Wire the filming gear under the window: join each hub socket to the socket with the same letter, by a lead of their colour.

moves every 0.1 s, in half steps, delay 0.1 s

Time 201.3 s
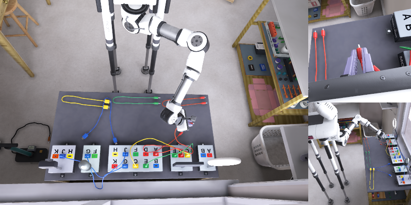C567 R587776338567574502502501400012e576687410

R539494487498560502500e531482573
R539494487501560504500e534500578
R538494485501560504500e532506581
R538496483499558504500
R534494482499556504500
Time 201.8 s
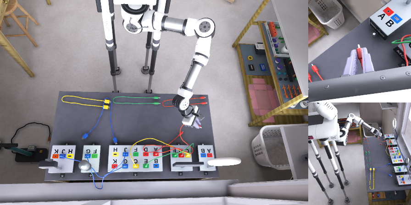C567 R597774334555576466449500414012e584686430

R532496480495542511500
R529496478492522517500
R526498479489498524500
R520498479488476530500
R516498480486462536500
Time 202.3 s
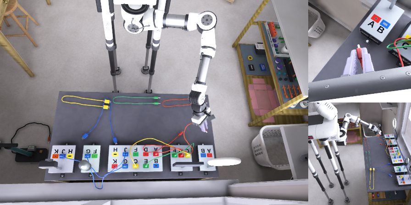C567 R604773329537580454440483422012e586688438

R516498480485456538500
R513498478485456538500e503524490
R511498476485456538500
R509500477487456538500
R509500477486456536500
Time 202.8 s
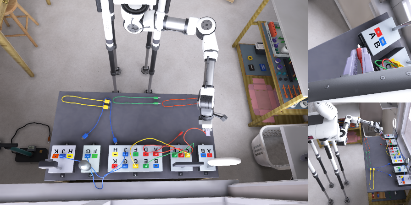C567 R607773323525586455486457411012e587695435

R508500481489466528500
R503500490494482515500
hold
hold
hold
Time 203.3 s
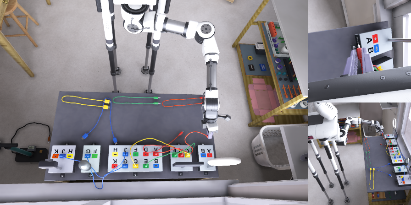C567 R608773320521587455507452412012e588699434

R505500489494482515500
R507500477488464530500e498520488
R509500473487456538500e497524480
R506498471487456538500e496524484
R504500471487456538500e496528484
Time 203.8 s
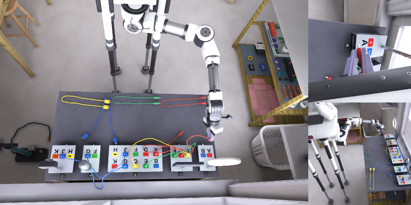C567 R610773315513587452544451424012e587704431

R504500471484456536500e498528486
R506500471484456536500e497526488
R504502471485456538500e496524484
R504502471485456538500
R504500469484456536500
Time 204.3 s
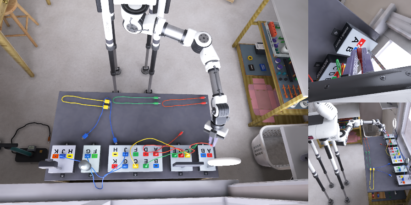C567 R611773307504582443584466457012e586711427

R504502471486456536500
R502504471486456536500
R502508471486460534500e494516487
R503514475488466530500
R502522482491476521500
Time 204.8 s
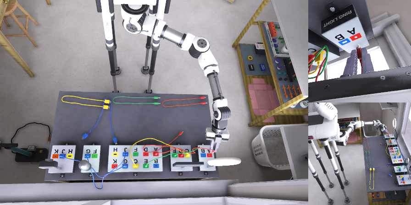C567 R612774300501576435600494495012e584716423

R500526488496484513500
R501524494
R502516498
R500508500500500500500
hold
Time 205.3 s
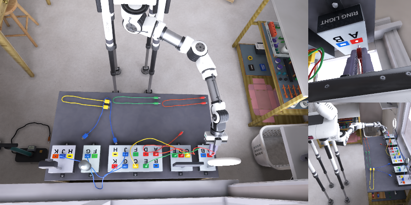C567 R612779298502575433600500503012e583720421

hold
hold
R498504500
R496510501
R496512501
R498512500
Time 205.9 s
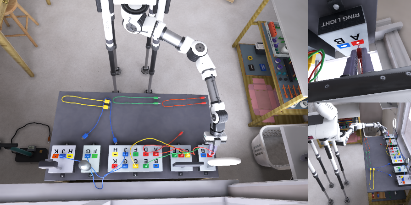C567 R612781298502575433600500503012e583721422

R500514500
R500516500
R500520500
R498528500
R498534500
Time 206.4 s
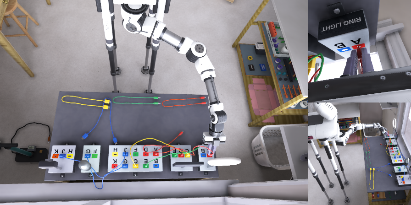C567 R612784298502574432600500503012e583723422

R498538500e493512495
Re495508491
R498534500
R498522500
R498508500
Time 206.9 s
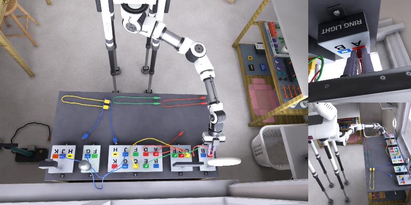C567 R612784298502573432600500503012e583724422

R498502500
R498498500
hold
hold
R498508502
R498516502
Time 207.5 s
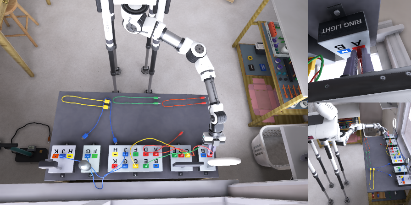C567 R612784298502574433600500503012e583723421

R498524502
R498532502
R498540502
R498546502e493514491
R498548502e494508487
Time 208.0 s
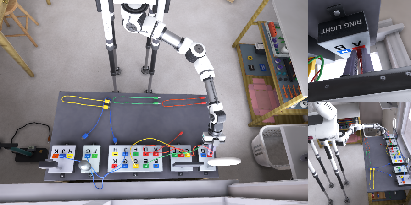C567 R612784298502572431600500503012e582725422

R498544502
R498528502
R498512502
R498504502
R498502502
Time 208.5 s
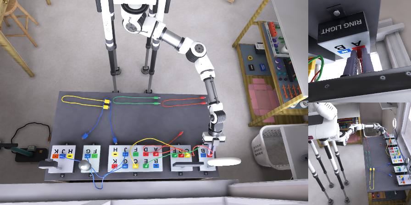C567 R612784298502573432600500503012e583723422

hold
hold
R500500500500500500500
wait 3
R500500500500500500510
R500500500500500500507
hold
hold
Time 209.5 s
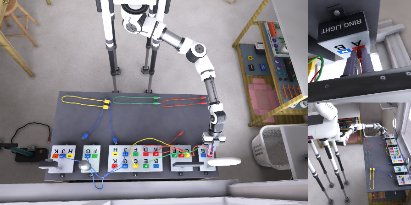C567 R612784298502574433600500503017e583723422

hold
hold
R500498502
R499492506
R498482514504502499500
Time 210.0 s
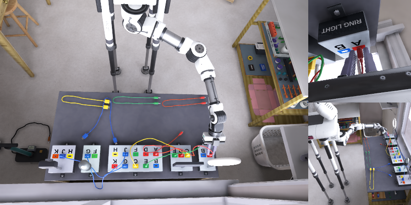C567 R612783298502574433600500503019e583722422

R497468521510504497500
R495452525515508494500
R488444530527514491500
R478444535536520485500e500424484
R462450537542522483500e491418477
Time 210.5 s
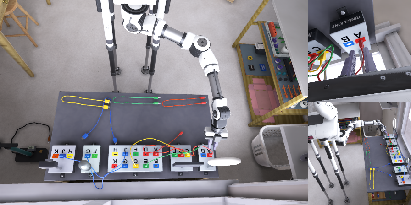C567 R609771306502585448599493492019e585709423

R451460540546524482510e484424470
R443474543548526482500
R437488544548526482500
R433502545548524482500
R433512543548524482500
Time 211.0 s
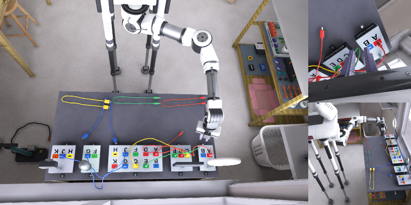C567 R593766317511598486592485465029e580694414

R437524540548526480500e465478444
R440534538548526480500e460488439
R446542535548524482500e458504437
R453548530546524482500
R465556527546524480500
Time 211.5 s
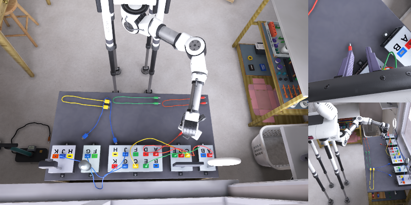C567 R578775327529593523579490439029e570692399

R474560521542522483500
R484556514534518486500
R491546509525514489500
R497532504513508494500
R500518502506502497500
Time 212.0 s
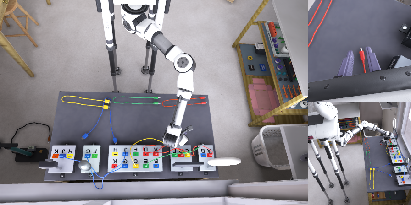C567 R574788331545579542568500427029e560703387

R500506500502500500500
hold
hold
R500510498498500500496e496498497
R499520496
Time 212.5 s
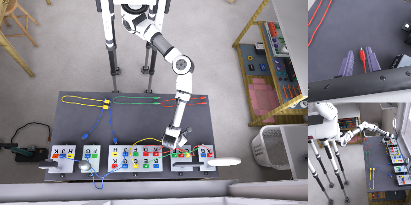C567 R574790331545579542568501427029e559704386

R499528496498500500500
R499532496
R498526496
R498516498
R500508500
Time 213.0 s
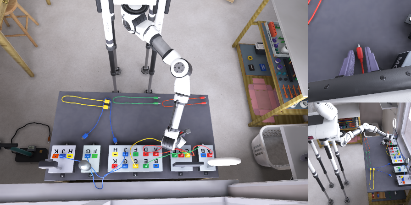C567 R574796330545579542568500427025e558709385

hold
hold
hold
R500500500500500500475
hold
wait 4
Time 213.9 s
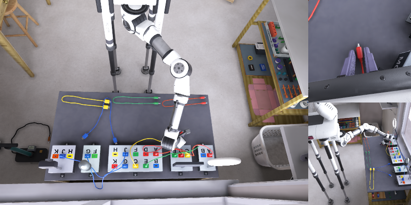C567 R574797330545579542568500427012e558709385

hold
hold
R500496500
R500488500498500500500
R498470498490496503500
R493448495481492508500
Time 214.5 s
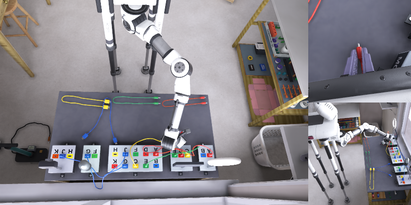C567 R574794329544581540569498427012e559706386

R485428492470486514500e542434545
R474416487458480517500e548422562
R464412482452478520500
R451416476448478523500
R436426470449476525500
